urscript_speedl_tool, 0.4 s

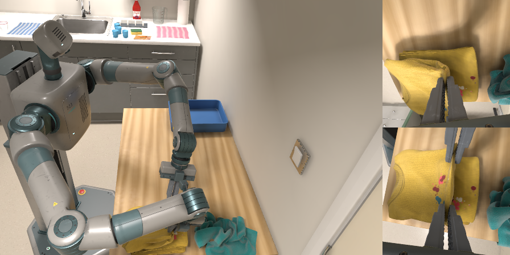R 7 898 577, -22 94 27, 97 19 13, 7. L -8 898 688, -15 94 -31, 97 20 12, 6. Base. Camera 1798, 5 61 79, 100 -8 0

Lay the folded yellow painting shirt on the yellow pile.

speedl(in_tool([-0.008, 0.055, 0.029, 0.19, -0.01, 0.06]), a=5) # right
rq_move(244) # right
speedl(in_tool([0.006, 0.058, 0.028, 0.20, 0.01, -0.08]), a=5) # left
rq_move(244) # left
set_base([0.000, 0.000, 0.000])
